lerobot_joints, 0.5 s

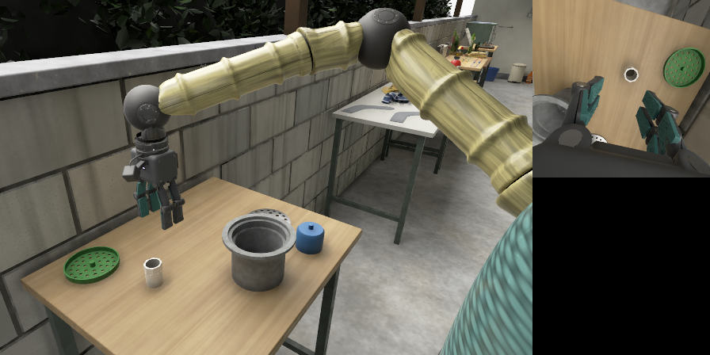R joints 119 17 60 90 -60 -73 -37, 776 39 196, -1 0 -100, 99 12 -1, 66. Torso joints 560. Camera 162 380 622, 60 -67 -44, -73 -68 4
{"j1.pos": 119.0, "j2.pos": 17.4, "j3.pos": 60.3, "j4.pos": 89.6, "j5.pos": -60.1, "j6.pos": -72.7, "j7.pos": -36.6, "grip.pos": 59, "t1.pos": 559.6}

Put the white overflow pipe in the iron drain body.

{"j1.pos": 111.1, "j2.pos": 15.6, "j3.pos": 61.5, "j4.pos": 87.4, "j5.pos": -67.1, "j6.pos": -69.6, "j7.pos": -64.1, "grip.pos": 59, "t1.pos": 559.8}
